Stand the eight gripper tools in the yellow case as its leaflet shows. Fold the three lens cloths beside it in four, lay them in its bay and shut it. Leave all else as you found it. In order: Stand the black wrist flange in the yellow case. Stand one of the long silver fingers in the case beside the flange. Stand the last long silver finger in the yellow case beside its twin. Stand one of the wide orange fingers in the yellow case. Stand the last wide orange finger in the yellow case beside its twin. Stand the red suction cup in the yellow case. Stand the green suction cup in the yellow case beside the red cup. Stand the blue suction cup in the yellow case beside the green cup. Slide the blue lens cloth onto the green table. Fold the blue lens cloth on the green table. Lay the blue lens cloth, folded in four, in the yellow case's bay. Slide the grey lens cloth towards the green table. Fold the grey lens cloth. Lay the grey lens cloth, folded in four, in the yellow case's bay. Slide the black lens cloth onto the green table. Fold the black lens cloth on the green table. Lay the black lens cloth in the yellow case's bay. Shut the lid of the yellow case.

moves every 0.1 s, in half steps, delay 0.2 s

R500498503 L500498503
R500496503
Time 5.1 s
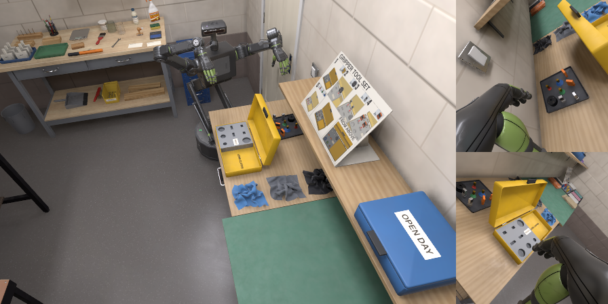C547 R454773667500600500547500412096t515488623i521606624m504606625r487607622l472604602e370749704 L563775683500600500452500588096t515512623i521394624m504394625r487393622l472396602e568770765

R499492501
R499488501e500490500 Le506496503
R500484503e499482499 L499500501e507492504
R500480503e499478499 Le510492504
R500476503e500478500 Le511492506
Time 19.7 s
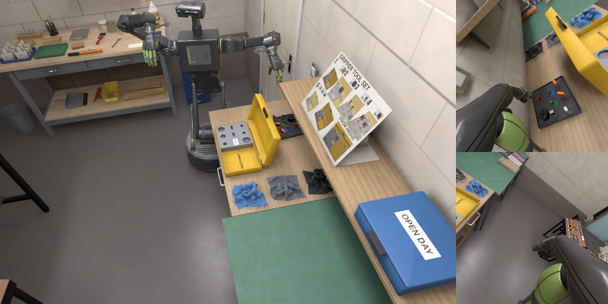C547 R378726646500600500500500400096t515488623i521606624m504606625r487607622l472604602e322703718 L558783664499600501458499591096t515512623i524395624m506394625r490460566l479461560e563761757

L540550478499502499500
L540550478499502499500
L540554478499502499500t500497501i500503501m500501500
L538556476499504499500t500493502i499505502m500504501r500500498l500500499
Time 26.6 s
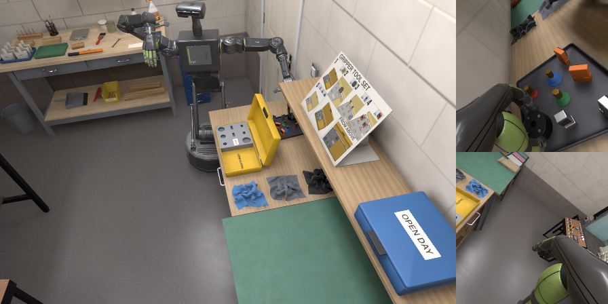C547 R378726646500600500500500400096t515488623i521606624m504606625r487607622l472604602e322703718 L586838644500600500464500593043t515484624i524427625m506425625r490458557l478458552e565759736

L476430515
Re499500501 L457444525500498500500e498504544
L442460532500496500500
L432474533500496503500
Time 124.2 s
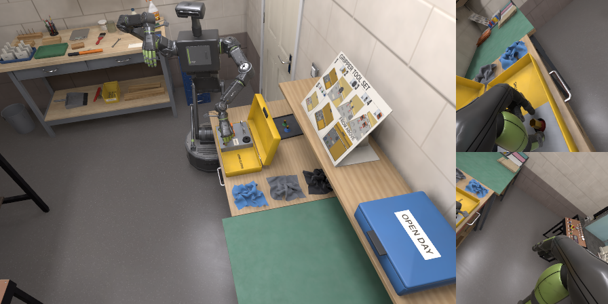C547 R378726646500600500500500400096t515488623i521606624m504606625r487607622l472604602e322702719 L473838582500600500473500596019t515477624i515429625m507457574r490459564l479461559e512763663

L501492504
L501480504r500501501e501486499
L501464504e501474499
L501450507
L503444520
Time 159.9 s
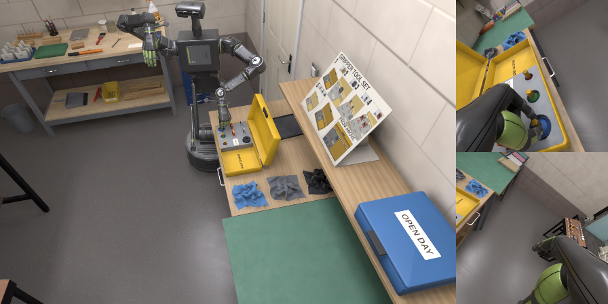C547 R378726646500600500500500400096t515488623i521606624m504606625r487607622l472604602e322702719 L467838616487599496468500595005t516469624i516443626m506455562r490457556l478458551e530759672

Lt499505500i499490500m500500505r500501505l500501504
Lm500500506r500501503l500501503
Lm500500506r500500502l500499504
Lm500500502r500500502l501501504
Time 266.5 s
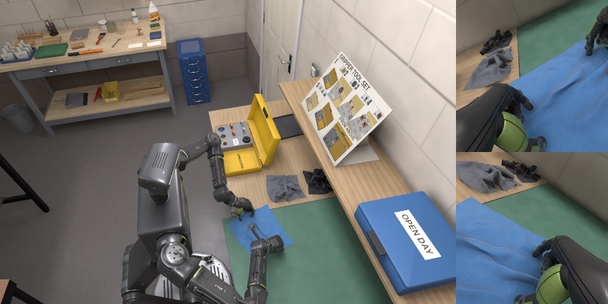C547 R532849412489597519589501546050t515504625i515595625m507544574r490540566l478539559e501781319 L502849452506597478407497463032t515485624i515419625m506457574r490460566l479461559e459782526

R500502500t500496500i499502500 Lt500503500i500494500e506498497
R500502500499498501500 Lt500502500
Rt500496500i499503500 L497506500499498501500t500503500i499494500
L496504501499496501500t500502500i499495500
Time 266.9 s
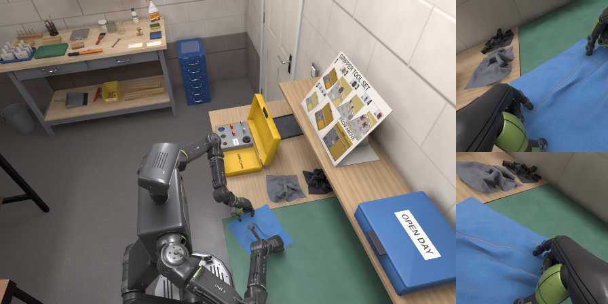C547 R532849412489597519589501546056t515499625i515598625m507544574r490540566l478539559e501781319 L502849452506597478408497461037t515488624i515416626m506457574r490460566l479461559e460782525

Rt500496500i500503500 Lt500502500i499494500
L497504500500498503500
R500502500500498503500t500497499i500503499 Lt500503500i500495500
L497504500501498501500
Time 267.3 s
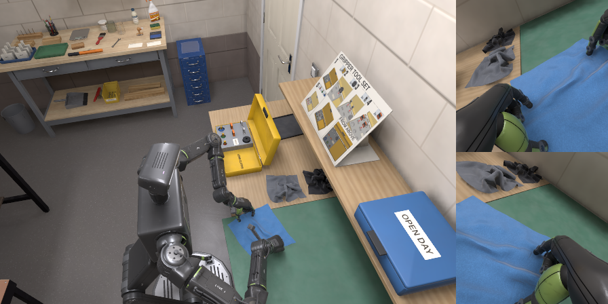C547 R532849412489598519588501547063t515495625i515601625m507544574r490540566l478539559e502781319 L502849452507597477409497460041t515490624i515413626m506457574r490460566l479461559e460782525

Rt500496499i500504498 Lt500503500i500495499
L496504501499496501500
Rt500496499i500507497 Lt500499500i500496500
R499502499499498501500i500507497 Lt500499500i500499500
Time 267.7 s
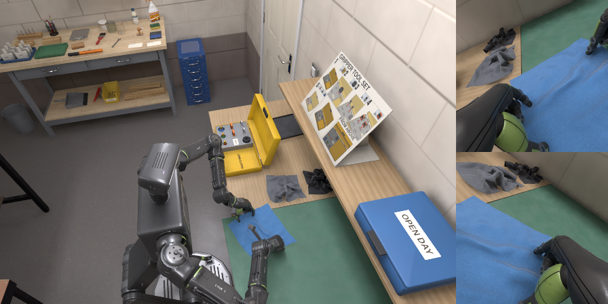C547 R532849412488597519588502548067t515491624i515602625m507544574r490540566l478539559e502780319 L502849451507597478409497459046t515494625i515409625m506457574r490460566l479461559e460783525

Ri500507498 L497504500500498503500t500501500i500501500
Ri500506498 Lt500503500i500503500
hold
Li500504501
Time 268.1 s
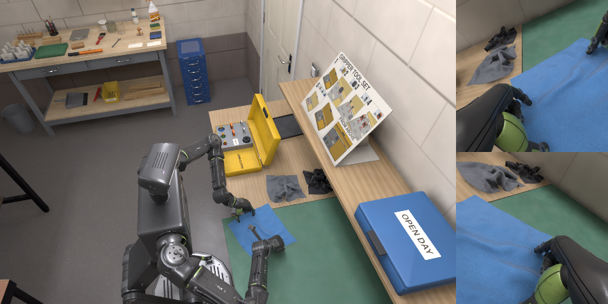C547 R532849412487597519587502548073t515488623i515608623m507544574r490540566l478539559e502780319 L501849451507597478410497457047t515494625i515408625m506457574r490460566l479461559e460783524

Ri500499500 Li499504501
R499498501i500498501
Ri500497501 L496502501i499504500
R499496501i500497501 Li499505500
R497494500i500496501 L496498501
R497492500 L496496499
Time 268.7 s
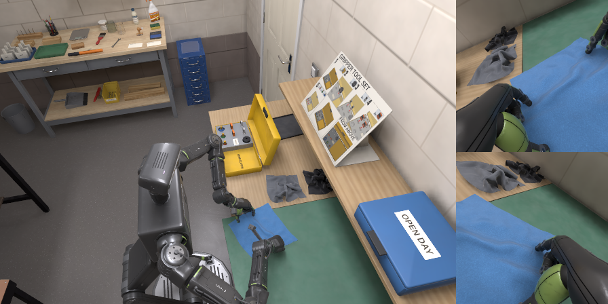C547 R532849412487597519588502548073t515488623i515608623m507544574r490540566l478539559e502780319 L502849452507597478410497457048t515496625i515410625m506457574r490460566l479461559e460783525

R499490499i500499501 L497494500i500503500
R499490499t500502501i500498501 L497490500
R500490500 L500490500t500499500i501499500
R501492501t500505502i500495502 L504492501500498500500t500497500i501500500
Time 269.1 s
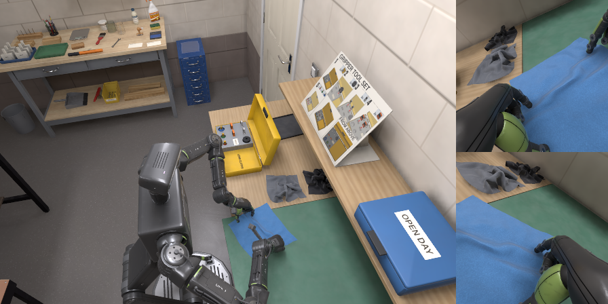C547 R532848412487597519588503548072t515488623i515605624m507544574r490540566l478539559e502779318 L501849452506597478410496457046t515496625i514414625m506457574r490460566l479461560e460783525

R500494503t500509502i500492502r500500499l501500500 L506494503t500496500i501505500
R500496503500498500500t500506501i500493501r500499500 L506496503500498500500i500503500
R500496503t500504500r499500500 L506498503501496499500t500497500i500503500
R501496501t500502499i500498499r499500500 L506498503t500492500i500507500m500500497r500499498l500499498
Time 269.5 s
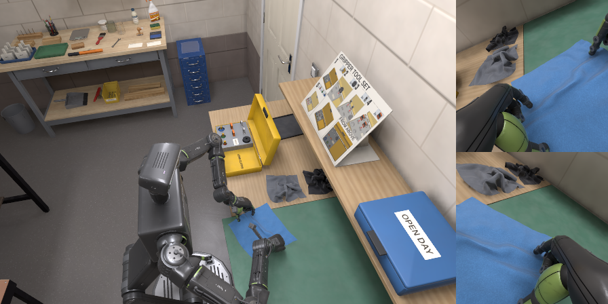C547 R532847412487597518587503549060t515495625i515597626m507544574r490540566l479539559e502779319 L502847452507597478410496456041t515493625i516416625m506457574r490460566l479461559e460782525

R501496501t500502499i500497499r500501500 L506496503500498500500t499500500i500501500m499500500r500499500l501500500
R501496501t500508500i500496500r501500500 L507496504500496500500t500495500i500506500m500500499l501500500
R501498501500498500500t500505500i500494500 L507496504t500499500i500499500m500500502l500500501
R501498501t500505500i500494500 L506498503500498500500t500496500i499501500r500500501
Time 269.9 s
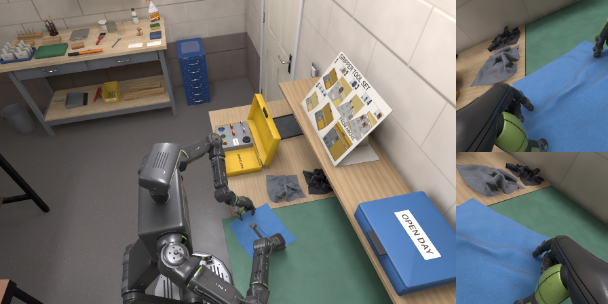C547 R533847413487597518587503549054t515499624i515593625m507544574r490540566l479539559e503779319 L504847453507597478411496454035t515489625i515420625m506457573r490459565l479461559e461782525

Rt500504500i500495500 L504498504500498500500t500497500i500503500m500500501
R500496503t500510500i500494500 L504498504500496500500t500497500i500502500
Rt500505500i500495500 L506496503t500496499i500505499m500500499
R501496501t500508500i500495500 L506496503500498500500t500497500i500501500m500499500
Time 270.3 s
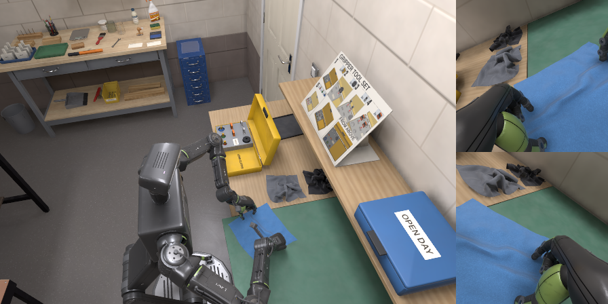C547 R534847413486597518587503550043t515506624i515586625m507544574r491540566l479539559e503778320 L506847454508597479412496452030t515485625i515423626m506457574r490459566l478461560e461782525

R501498501499498501500t500503500i500495500 L506496503t500496500i500505500m500500499r500500499
Rt500503500i500495500 L504498501500498497500t500501500i500499500m500500501r500501500e504496499
R499496501t500503500i500495500 L501498501t499500500i500499500
R499496501t500503500 L501498501500498500500t500501500
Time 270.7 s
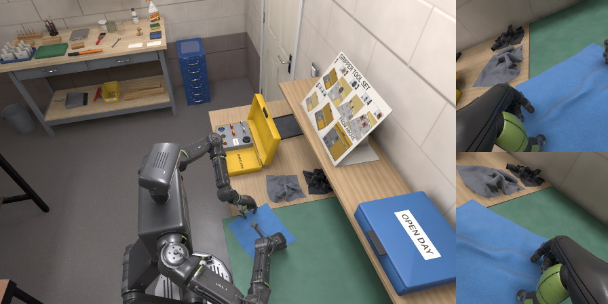C547 R534846414486597518586504551032t515514624i515579625m507544574r491540566l479539559e503778320 L507847454508597479413496451024t515481624i515427625m506456574r490460566l478461560e461781524

Rt500499500i500499500
Rt500505499i500495499m500500499r500500499 Lr500499500
Rt500502500i500499500m499500500r499500500
Rt500505500i500496500r499500499
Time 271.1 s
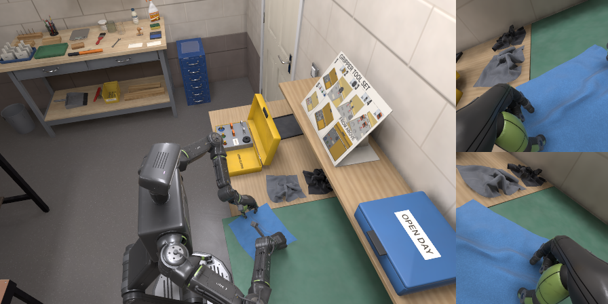C547 R534846414486597517586504551028t515516624i515575625m507544574r491540566l479539559e504778321 L508847455509597479414497449026t515482624i515425625m506456575r490460566l478461560e462781524

Rt500500501i500502500m500500501r500500501
R499500499t500499500
R499502499 L497502500
R500504500 L497504500
